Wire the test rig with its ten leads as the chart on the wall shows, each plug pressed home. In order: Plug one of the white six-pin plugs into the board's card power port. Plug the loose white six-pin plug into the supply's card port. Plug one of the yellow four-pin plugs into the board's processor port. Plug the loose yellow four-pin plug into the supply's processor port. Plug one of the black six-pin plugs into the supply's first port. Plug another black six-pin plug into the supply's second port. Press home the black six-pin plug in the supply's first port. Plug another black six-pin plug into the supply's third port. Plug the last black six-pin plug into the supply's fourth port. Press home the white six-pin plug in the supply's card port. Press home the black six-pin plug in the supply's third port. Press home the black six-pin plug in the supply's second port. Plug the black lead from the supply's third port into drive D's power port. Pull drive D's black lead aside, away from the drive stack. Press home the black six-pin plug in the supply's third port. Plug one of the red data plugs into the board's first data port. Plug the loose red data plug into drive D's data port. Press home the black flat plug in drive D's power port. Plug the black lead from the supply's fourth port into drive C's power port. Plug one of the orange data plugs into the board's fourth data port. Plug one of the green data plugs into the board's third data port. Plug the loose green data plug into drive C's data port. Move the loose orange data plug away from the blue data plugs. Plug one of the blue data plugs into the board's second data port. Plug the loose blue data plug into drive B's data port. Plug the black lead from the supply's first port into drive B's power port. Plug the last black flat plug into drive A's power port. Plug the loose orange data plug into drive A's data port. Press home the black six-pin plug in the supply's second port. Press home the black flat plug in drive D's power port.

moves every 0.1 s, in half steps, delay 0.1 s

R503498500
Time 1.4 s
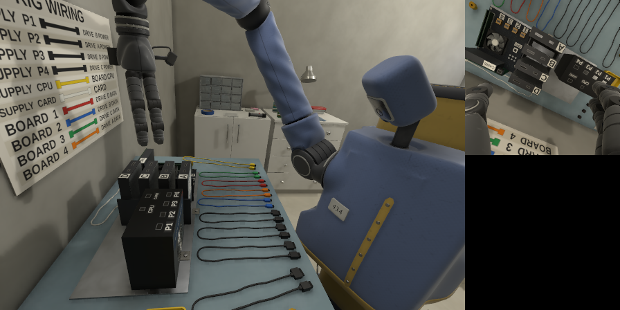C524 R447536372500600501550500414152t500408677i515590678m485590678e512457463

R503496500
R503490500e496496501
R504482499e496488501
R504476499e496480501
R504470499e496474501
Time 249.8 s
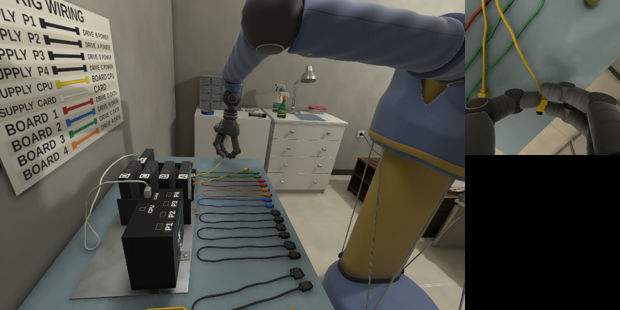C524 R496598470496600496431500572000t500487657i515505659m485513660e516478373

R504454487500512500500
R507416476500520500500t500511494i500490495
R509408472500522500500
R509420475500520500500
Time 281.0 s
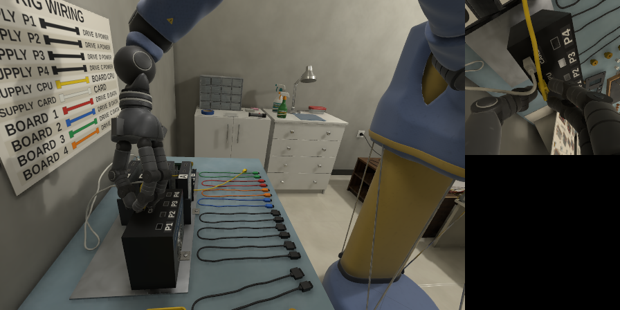C524 R454564340509590458590474464014t500481677i515518678m485518678e537425352

Rt500506499i500495500m500495500
Rt500506500i500499500m500495500
Rt500501500m500495500
Rm500495500
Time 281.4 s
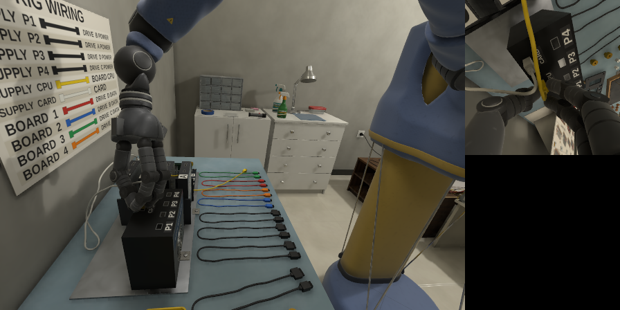C524 R454564340509590458590474464004t500487677i515515679m485512678e537425352

Ri500500499m500495500
Rm500495500
Rm500495500
Rt500504498i500497499m500498499
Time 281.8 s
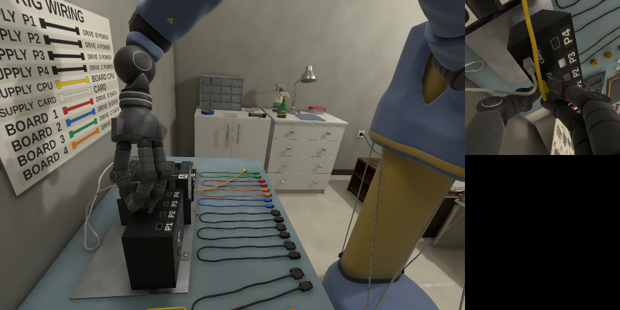C524 R454564340509590458590474464002t500487677i515516678m485507678e537425352

Rt500510496i500492498m500495497
Rt500516493i500488496m500491495
Rt500517492i500487495m500490495
Rm500492496
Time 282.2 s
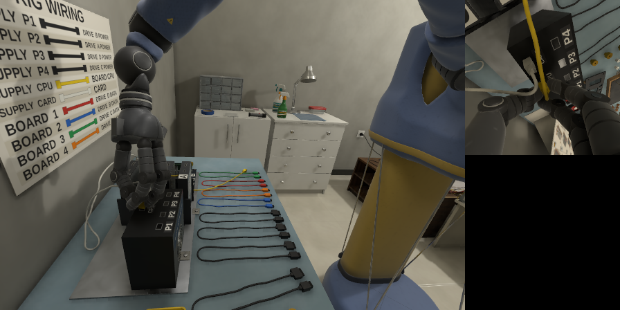C524 R454564340509590458590474464000t500490676i515515678m485502676e537425352

Ri500486495
hold
hold
R501490501
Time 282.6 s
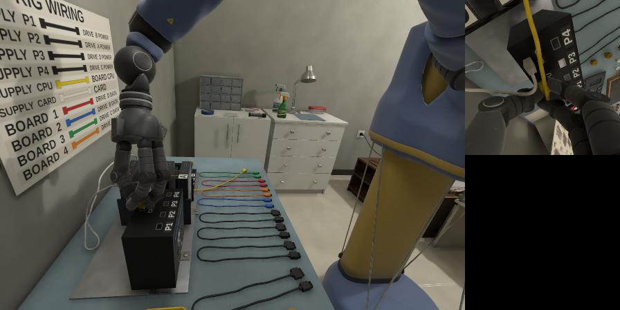C524 R454564340509590458590474464000t500491676i515516678m485502676e537425352

R501482501
R503462503
R503444503
R503428506
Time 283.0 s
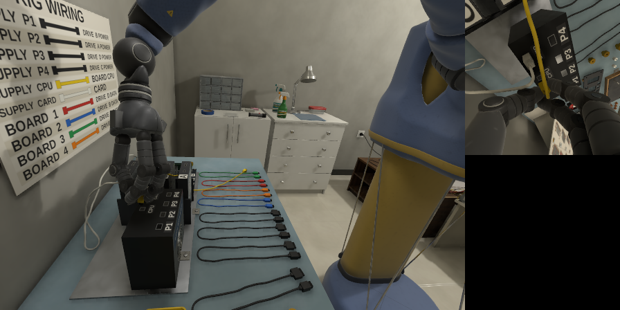C524 R454559340509590458590474464000t500491676i515516678m485502676e538423352

R503426514
R498440541504502501500
R495460572508502500500
R492480595511502500500
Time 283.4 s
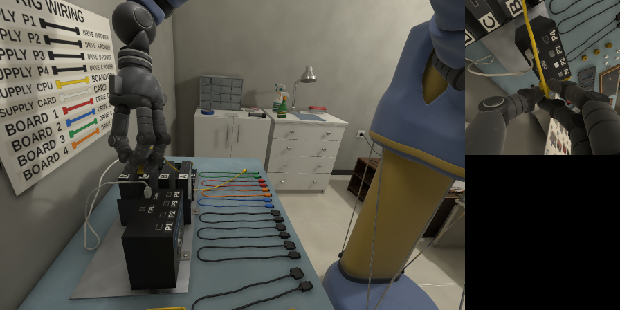C524 R454546346507591460590476462000t500491676i515516678m485502676e542415353

R490494605510502502500
R492500606510502502500
R493502605513502502500
R493500605513502502500
